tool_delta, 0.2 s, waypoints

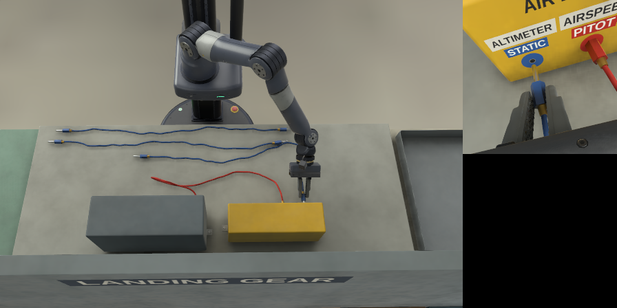R 291 1499 551, 0 62 -78, -100 -1 -1, 16. Base. Camera 1547, 1 90 43, 100 -1 0

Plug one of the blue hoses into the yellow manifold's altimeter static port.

R503499504500500500484 B500500500
